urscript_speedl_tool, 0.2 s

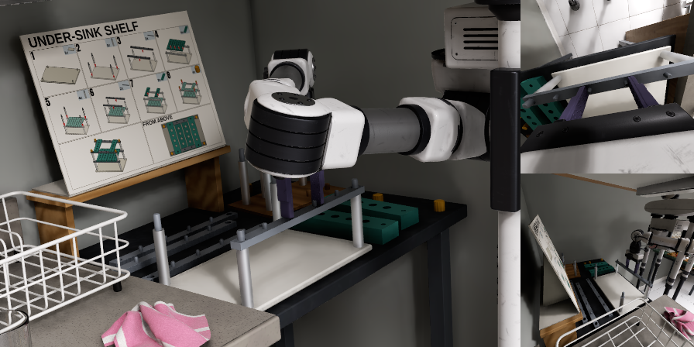R 35 406 1341, 0 100 1, -65 0 -76, 73. Base. Camera 1406, -2 25 97, 100 9 0

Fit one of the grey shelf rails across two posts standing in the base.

speedl(in_tool([0.000, 0.000, 0.004, 0.00, 0.00, 0.00]), a=5)
rq_move(56)
set_base([0.000, 0.000, 0.00])
